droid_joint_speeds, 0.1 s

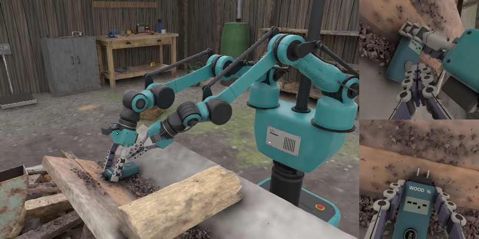R joints -2 78 100 1 63 1, 915 -150 775, 45 3 -89, 1 -100 -3, 51. L joints -16 61 125 28 44 50, 836 -145 814, 59 -51 -62, 43 -45 78, 0. Torso joints 45. Camera 1217 619 1285, -57 -73 -37, -79 62 -1

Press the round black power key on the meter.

[0.00, -0.01, 0.00, 0.00, 0.00, 0.00, 0.65, 0.04, 0.18, -0.03, 0.10, 0.07, -0.15, 1.00, 0.000]
